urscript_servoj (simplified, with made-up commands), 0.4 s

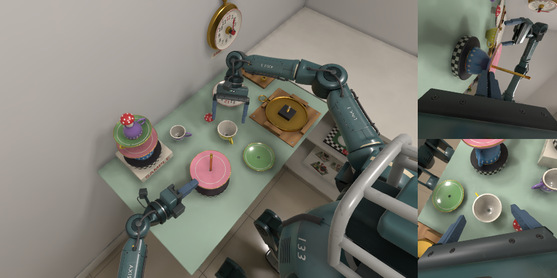R joints 102 36 -112 59 -38 92 -106, 524 -208 885, -34 49 -80, 82 57 0, 101. L joints 68 57 -79 105 -30 46 9, 433 70 892, -4 -97 -26, -1 -26 97, 3. Torso joints 265. Base. Camera 229 232 1608, 34 -38 -86, -73 -68 1
right: servoj([1.7816, 0.6278, -1.9599, 1.0379, -0.6710, 1.6033, -1.8490])
right: rq_move(21)
left: servoj([1.1849, 0.9896, -1.3796, 1.8262, -0.5247, 0.7942, 0.1520])
left: rq_move(247)
set_torso([0.265])
set_base([0.000, 0.000, 0.0000])

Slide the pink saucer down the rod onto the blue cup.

left: servoj([1.1893, 0.9897, -1.3828, 1.8265, -0.5291, 0.7947, 0.1588])
left: rq_move(212)
set_base([0.000, 0.000, 0.0003])
